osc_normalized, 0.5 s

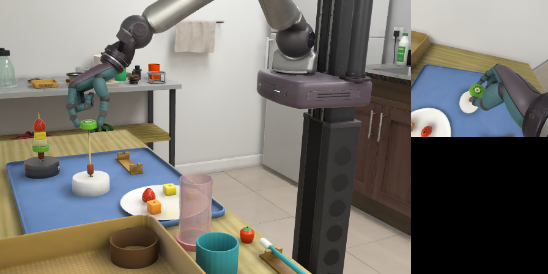R 721 266 166, 5 34 -94, 99 -17 -1, 20, tips 15 20 124, 15 68 125, 7 44 67, -9 41 60, -21 40 54. Camera 818 1317 420, -33 -91 -27, -94 33 3

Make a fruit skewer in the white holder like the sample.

[-0.005, 0.002, -0.160, 0.000, 0.000, 0.000, 0.88, 0.000, 0.000, 0.000, 0.000, 0.000, 0.000, 0.000, 0.000, 0.000, 0.000, 0.000, 0.000, 0.000, 0.000, 0.000]
